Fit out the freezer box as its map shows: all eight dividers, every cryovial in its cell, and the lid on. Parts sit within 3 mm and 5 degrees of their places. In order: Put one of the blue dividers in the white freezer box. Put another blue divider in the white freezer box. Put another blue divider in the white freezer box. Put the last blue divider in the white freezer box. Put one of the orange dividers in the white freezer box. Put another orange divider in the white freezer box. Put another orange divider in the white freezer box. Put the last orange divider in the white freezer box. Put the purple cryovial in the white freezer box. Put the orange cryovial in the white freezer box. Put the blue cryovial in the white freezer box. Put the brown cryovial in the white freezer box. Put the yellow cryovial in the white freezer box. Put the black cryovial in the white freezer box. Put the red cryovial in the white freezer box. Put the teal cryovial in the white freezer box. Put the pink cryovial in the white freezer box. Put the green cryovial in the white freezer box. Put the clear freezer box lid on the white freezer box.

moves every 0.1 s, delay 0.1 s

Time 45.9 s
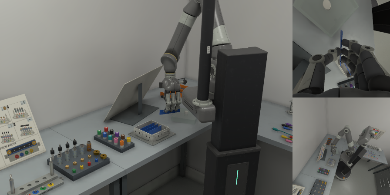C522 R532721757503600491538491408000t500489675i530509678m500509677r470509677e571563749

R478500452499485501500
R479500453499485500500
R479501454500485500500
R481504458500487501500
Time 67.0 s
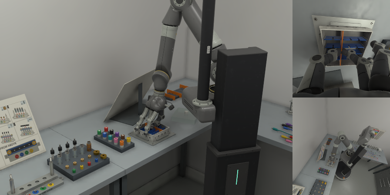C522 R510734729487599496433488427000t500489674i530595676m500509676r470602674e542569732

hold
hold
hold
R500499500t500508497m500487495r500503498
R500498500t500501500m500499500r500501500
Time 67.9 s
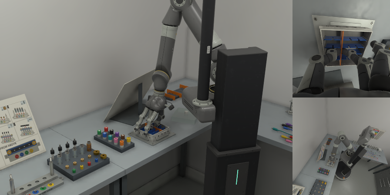C522 R510734729487599496433488427001t500487675i530595676m500511677r470602674e542569732

R501499500t500499500i500505498r500504498
R501498500m500500501
R500491500
R501482502t500499501i500502499
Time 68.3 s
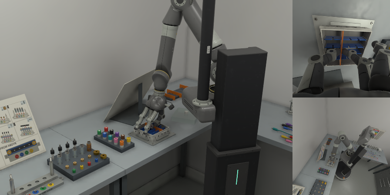C522 R510733729487599496433488427002t500486674i530599674m500512677r470605672e542569732

R504474511i500508496m500501500r500506496
R507472522t500496501i500515491m500504500r500511492
R511482536i500516490r500513490
R514494547500500499500i500515489m500504501r500512490e519499522
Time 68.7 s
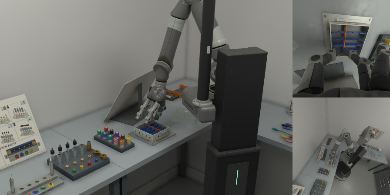C522 R512722736486599496433488426006t500484675i530610668m500514677r470613667e555562731

R515500552499500499500i500511492r500509492e514503526
R515500552499500499500t500499500i500508494r500506495e515505527
R517500551
R519500550
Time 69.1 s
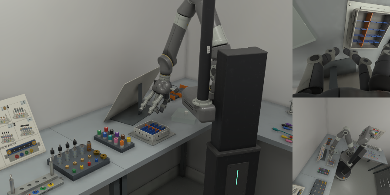C522 R519721759487599495433488426011t500482676i530624658m500516678r470624658e563562742

R520500549500500499500i500501499
R521500549
R522500549
R524500548500500499500
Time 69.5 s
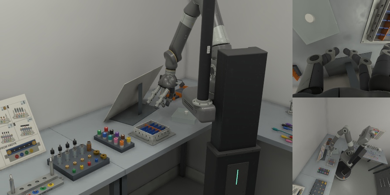C522 R529721781488599494434488426011t500482676i530623658m500516678r470624657e571565753

R525500547
R526500546i500502498
R525500547500500499500r500500499
R522500548
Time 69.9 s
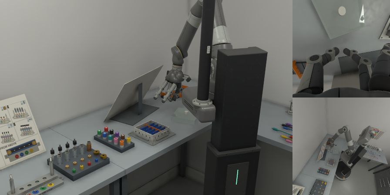C522 R540721802489599493434488426011t500482676i530623658m500516678r470624657e579569762

R518500549r500501499e506514519
R514500551500501499500
R509500552
R506500553500500499500
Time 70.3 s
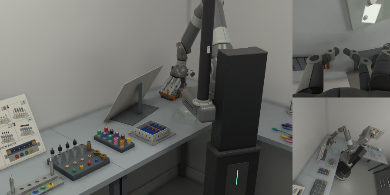C522 R548721824490599492433488427011t500482676i530623659m500516678r470625656e583576771

R502500553
R498500552
R495500553500500499500
R494502552
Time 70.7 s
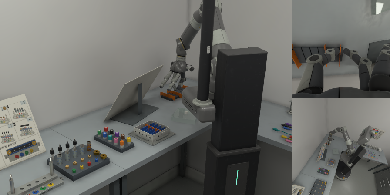C522 R548721848491599491433488426011t500482676i530623659m500516678r470625657e583588782

R495508547
R497515539
R498518525
R498517511501500500500
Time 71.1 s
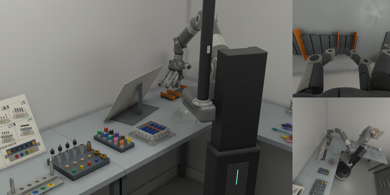C522 R547726867492599490433488426011t500482676i530623659m500516678r470625657e580605793

R499511503
R500506500
R500502500
hold
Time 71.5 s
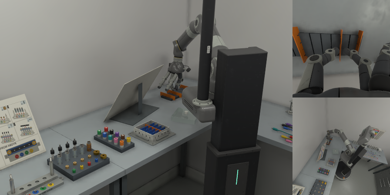C522 R546731869492599491433488426011t500482676i530623659m500516678r470625657e579610795

hold
R499505500
R499511501
R499514501
R499511500
